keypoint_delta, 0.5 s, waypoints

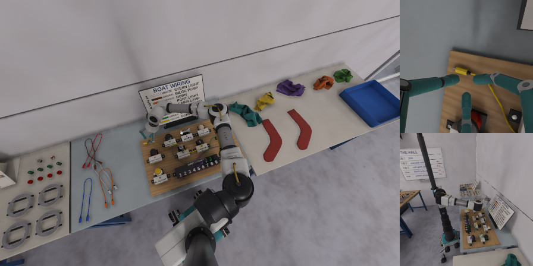R -365 1032 495, -40 91 -7, 91 40 -4, 24, tips 0 -19 200, 16 9 200, -15 9 199. Base. Camera 1104, 0 89 46, 100 0 0

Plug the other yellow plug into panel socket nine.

R516510520486482460485495491t500500500i500500500m500500500
